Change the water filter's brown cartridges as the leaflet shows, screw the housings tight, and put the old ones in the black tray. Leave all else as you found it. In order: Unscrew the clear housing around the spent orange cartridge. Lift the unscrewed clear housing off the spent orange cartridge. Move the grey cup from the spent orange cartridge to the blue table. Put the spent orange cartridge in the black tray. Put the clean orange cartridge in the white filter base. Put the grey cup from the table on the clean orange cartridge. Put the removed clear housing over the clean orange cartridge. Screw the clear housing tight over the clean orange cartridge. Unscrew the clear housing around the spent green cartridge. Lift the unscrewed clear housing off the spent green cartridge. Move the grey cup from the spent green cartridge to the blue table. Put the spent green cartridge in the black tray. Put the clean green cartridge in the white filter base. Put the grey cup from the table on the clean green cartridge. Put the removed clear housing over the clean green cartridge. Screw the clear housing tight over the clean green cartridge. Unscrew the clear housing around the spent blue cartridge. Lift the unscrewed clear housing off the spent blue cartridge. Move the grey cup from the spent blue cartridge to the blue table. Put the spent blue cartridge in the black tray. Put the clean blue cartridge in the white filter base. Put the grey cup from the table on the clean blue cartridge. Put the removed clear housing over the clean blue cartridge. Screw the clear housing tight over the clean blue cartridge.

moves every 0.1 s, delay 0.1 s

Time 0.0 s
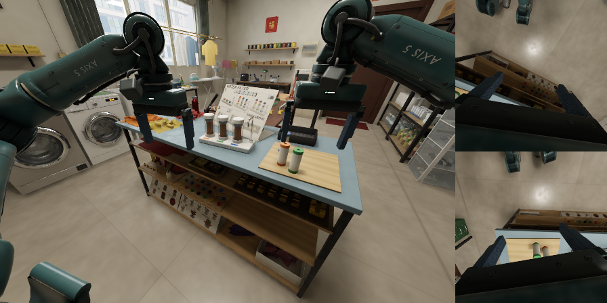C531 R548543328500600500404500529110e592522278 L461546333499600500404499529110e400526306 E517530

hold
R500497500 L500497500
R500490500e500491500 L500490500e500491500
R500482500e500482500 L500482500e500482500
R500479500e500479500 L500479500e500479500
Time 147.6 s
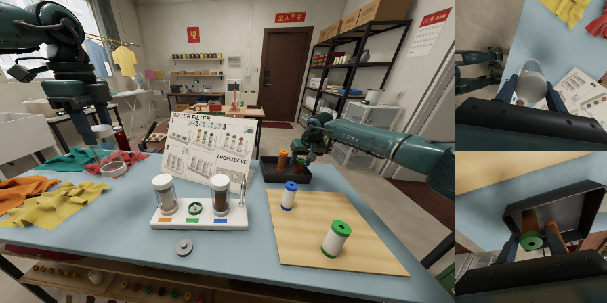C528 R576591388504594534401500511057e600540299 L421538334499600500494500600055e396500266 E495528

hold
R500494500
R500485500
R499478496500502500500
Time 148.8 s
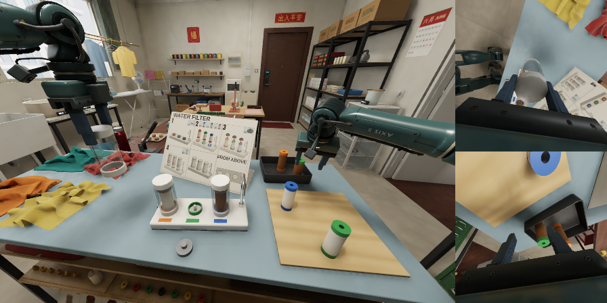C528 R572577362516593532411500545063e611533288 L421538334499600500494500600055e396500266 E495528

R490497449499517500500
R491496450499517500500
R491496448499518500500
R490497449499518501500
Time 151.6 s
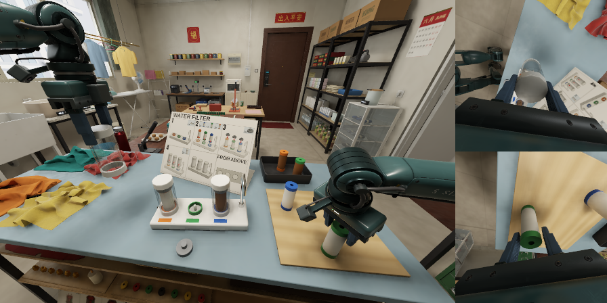C528 R568590308532594514460500592039e621537276 L421538334499600500494500600055e396500266 E495528

R500500500500500500464
hold
hold
R499491500500499500500
R496482500500497500500e498488500
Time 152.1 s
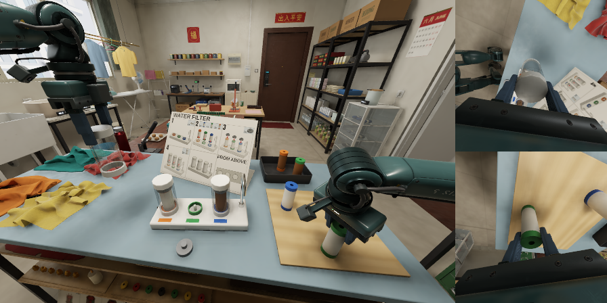C528 R568590308532594514460500592036e621537276 L421538334499600500494500600055e396500266 E495528

R486474502500493500500e491483508
R474469504500490500500e483480518
R464468505500488500500e475475524
R459470505500487500500e470466522
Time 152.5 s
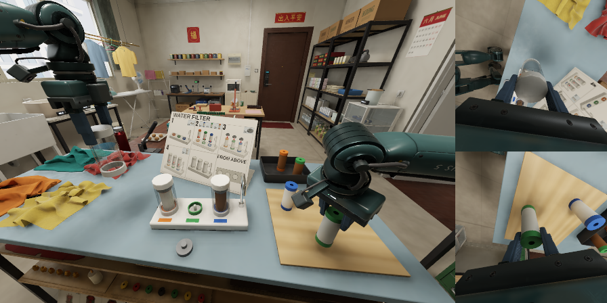C528 R557576310530594519447500585036e614528283 L421538334499600500494500600055e396500266 E495528

R455474506500487500500e465466522
R453478506500487500500e462474523
R451483506500487500500e460480523
R450488506500487501500e459484520
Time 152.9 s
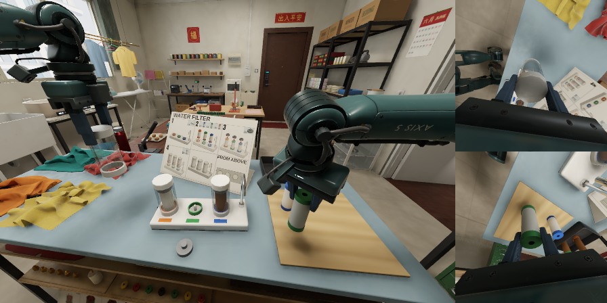C528 R539567312526594523433500574036e601517290 L421538334499600500494500600055e396500266 E495528

R449493506500487501500
R447497507500487500500
R447500507500486500500
R448502506501487501500
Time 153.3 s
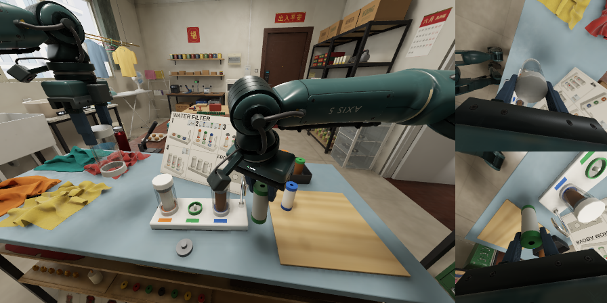C528 R514564315521594528418501557036e577511301 L421538334499600500494500600055e396500266 E495528

R448505506501487501500e456499510
R447508506500486500500e455501508
R448511507500486500500
R452514508501487501500
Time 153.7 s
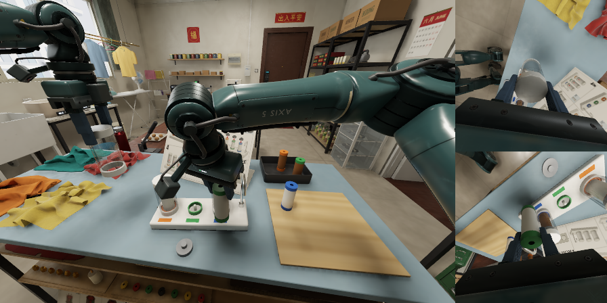C528 R493566317516594531409501542036e561511304 L421538334499600500494500600055e396500266 E495528

R457515513501488501500
R465515519500489501500
R475514527500489501500
R485513534501490500500
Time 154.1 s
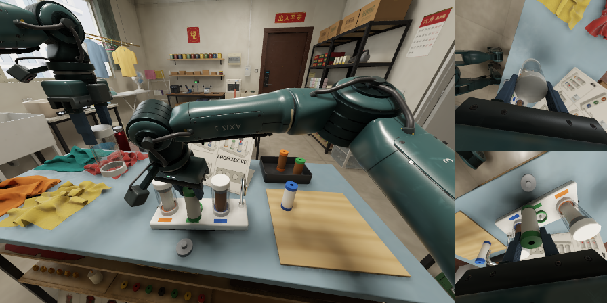C528 R475573324509594533403501525036e546517306 L421538334499600500494500600055e396500266 E495528

R494509533501492500500
R499506526501493500500
R502504520501495500500
R502502513501497500500
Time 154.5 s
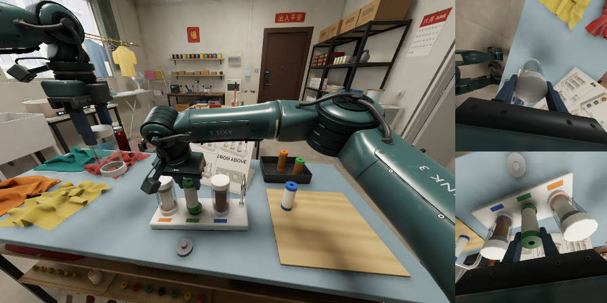C528 R472577336505594535401501513036e543522308 L421538334499600500494500600055e396500266 E495528

R501501507
hold
hold
hold
R500502499
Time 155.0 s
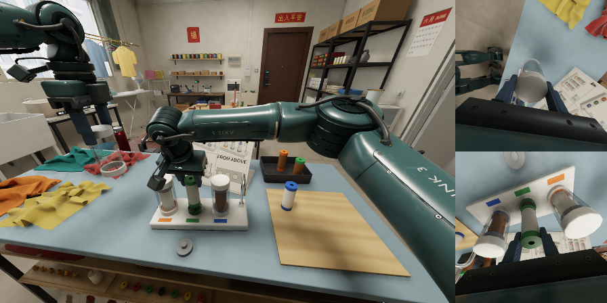C528 R473577339505593536401501511036e544523309 L421538334499600500494500600055e396500266 E495528

R500503499
R500505500
R500505500
R500505500
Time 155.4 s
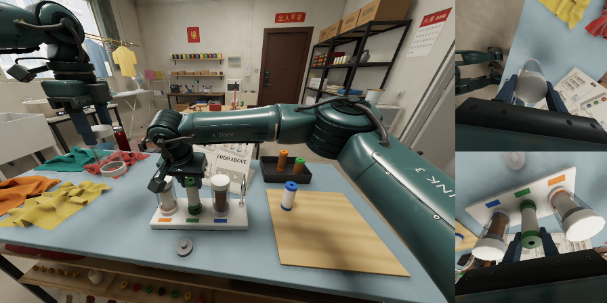C528 R473579339505593535401501511036e544523309 L421538334499600500494500600055e396500266 E495528

R500505500
hold
hold
hold
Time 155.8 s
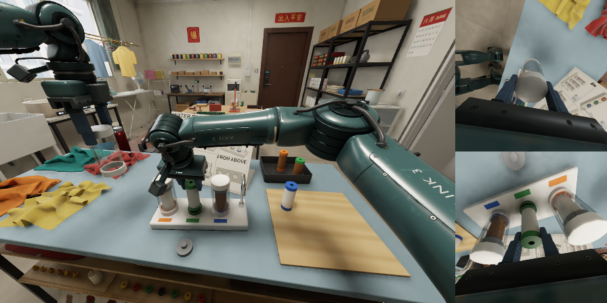C528 R473580339505593536401501511036e544524309 L421538334499600500494500600055e396500266 E495528

hold
R500503500
R500507500
R500508500
R500508500
R500506500
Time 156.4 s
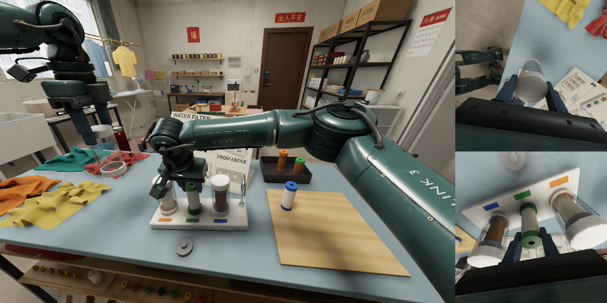C528 R473583339505593536401501511036e544525309 L421538334499600500494500600055e396500266 E495528

R500504500500500501527
hold
R501501500
hold
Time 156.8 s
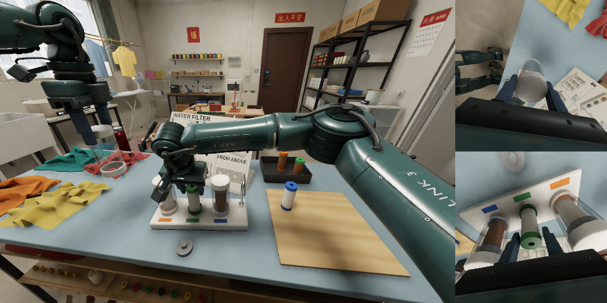C528 R472585339504593535401500511050e544526310 L421538334499600500494500600055e396500266 E495528

hold
hold
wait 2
R499493494
R499486487
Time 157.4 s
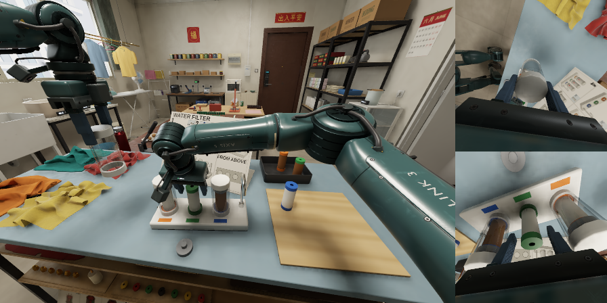C528 R473585339504593535401500511063e544526310 L421538334499600500494500600055e396500266 E495528

R498484479
R497487472499500500500
R496499465
R495511460
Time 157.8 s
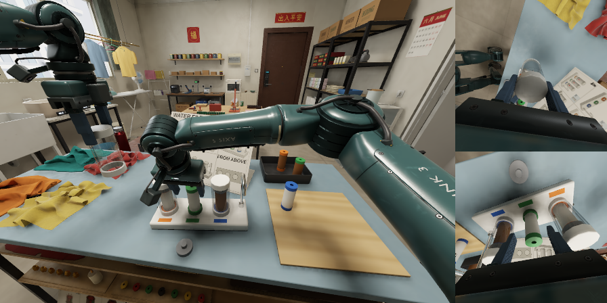C528 R472579330504593535401500511063e544522308 L421538334499600500494500600055e396500266 E495528

R496519459
R496524461e487501498
R497528467499500500500e486506499
R497529473
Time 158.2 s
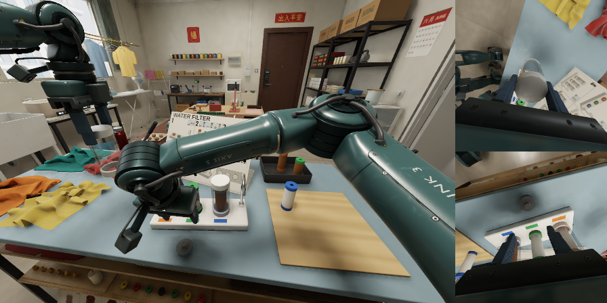C528 R470586313504593535401500511063e540522308 L421538334499600500494500600055e396500266 E495528

R499525486499500500500
R500518497
R500510501
hold
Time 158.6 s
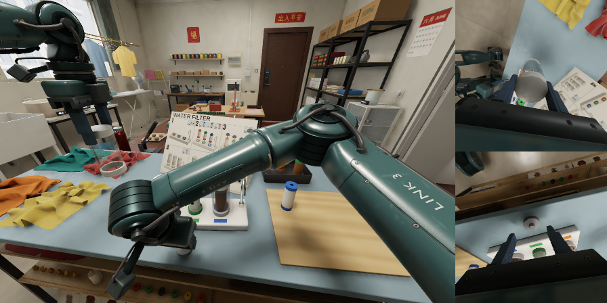C528 R469597306504594535401500511063e536526308 L421538334499600500494500600055e396500266 E495528

hold
hold
R500508505
R501517510
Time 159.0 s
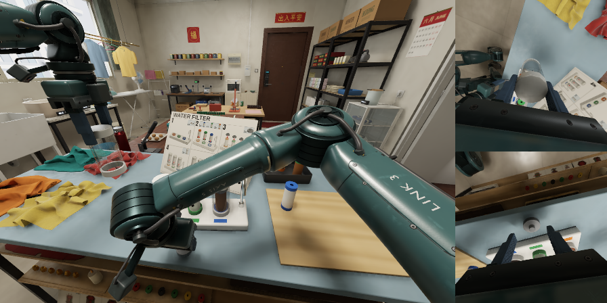C528 R469598306504594534401500511063e536527308 L421538334499600500494500600055e396500266 E495528

R501522512
R501520510
R500516507
R501511505
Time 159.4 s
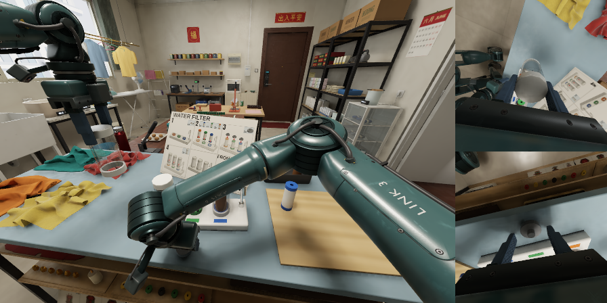C528 R470607311504594534401500511063e536532310 L421538334499600500494500600055e396500266 E495528

R500506503
R500502501
hold
R500500500500500500460
R500500500500500500460
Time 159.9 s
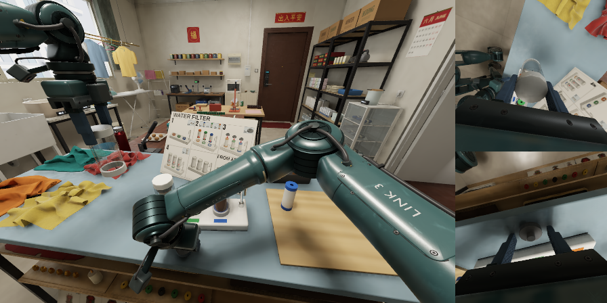C528 R470609312504594534401500511063e536533310 L421538334499600500494500600055e396500266 E495528

R500500500500500500460
R500500500500500500460
R500500500500500500460
R500500500500500500490
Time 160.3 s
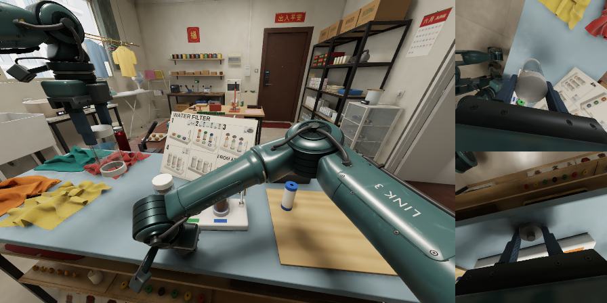C528 R470609312504594534401500511044e536533310 L421538334499600500494500600055e396500266 E495528

R500500500500500500490
R500500500500500500490
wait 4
R500492500
R500482500501500500500
R501470502502500500500
